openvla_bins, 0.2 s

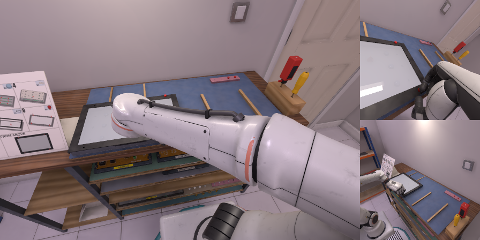R -31 66 629, 2 65 76, 65 -59 48, 4, tips 25 47 154, 26 84 151, 9 62 106, -14 57 94, -31 55 85. Base. Head -11 46. Camera 539, 0 -70 -72

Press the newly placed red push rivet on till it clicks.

128 120 121 128 128 128 15 128 128 128 128 129 130 128 128 128 128 128 128 128 128 128 128 128 128 128 128
